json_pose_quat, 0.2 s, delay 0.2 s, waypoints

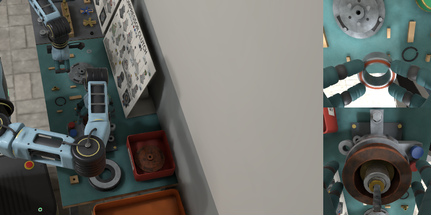R 401 -111 155, 0 0 -100, -100 9 0, 109, tips 19 -62 131, 19 63 131, -19 62 131, -19 -62 131. L 345 169 111, 0 0 -100, -14 -99 0, 30, tips 18 23 109, 19 -23 109, -19 -23 109, -19 23 109. Base. Camera 135 -960 1553, 30 48 -82, 93 -35 13
{"right": {"position": [0.401, -0.111, 0.155], "rotation": [0.001, 0.676, -0.737, -0.001], "gripper": 0.109, "thumb": [0.019, -0.062, 0.131], "index": [0.019, 0.063, 0.131], "middle": [-0.019, 0.062, 0.131], "ring": [-0.019, -0.062, 0.131]}, "left": {"position": [0.345, 0.169, 0.111], "rotation": [0.002, 0.997, -0.072, 0.002], "gripper": 0.030, "thumb": [0.018, 0.023, 0.109], "index": [0.019, -0.023, 0.109], "middle": [-0.019, -0.023, 0.109], "ring": [-0.019, 0.023, 0.109]}, "base": [0.000, 0.000, 0.000]}

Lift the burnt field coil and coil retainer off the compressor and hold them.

{"right": {"position": [0.402, -0.111, 0.155], "rotation": [0.001, 0.673, -0.739, 0.001], "gripper": 0.108, "ring": [-0.019, -0.063, 0.131]}, "left": {"position": [0.337, 0.205, 0.031], "rotation": [0.001, 0.998, -0.062, 0.002], "gripper": 0.015, "thumb": [0.019, 0.005, 0.096], "index": [0.019, 0.002, 0.088], "middle": [-0.019, 0.001, 0.088], "ring": [-0.019, -0.002, 0.088]}, "base": [0.001, -0.001, 0.001]}
